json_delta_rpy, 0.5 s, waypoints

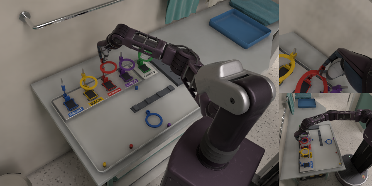R 652 -312 914, 1 11 -99, 97 -26 -2, 4, tips 13 26 105, 13 49 106, 5 37 57, -8 34 51, -18 34 46. Base. Camera 49 306 1684, 35 -55 -76, -80 -60 7

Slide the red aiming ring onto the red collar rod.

{"arm": {"position": {"x": 0.0, "y": 0.0, "z": -34.0}, "grip": 0.00, "thumb": {"thumb_x": 1.1, "thumb_y": 5.9, "thumb_z": -0.9}, "index": {"index_x": 0.8, "index_y": -6.1, "index_z": -1.7}, "middle": {"middle_x": -0.1, "middle_y": -0.1, "middle_z": 0.6}, "ring": {"ring_x": -0.1, "ring_y": 0.1, "ring_z": -0.1}, "little": {"little_x": 0.3, "little_y": 0.0, "little_z": -0.1}}, "base": {"forward": 0.0, "left": -0.1, "turn_left": 0.0}}
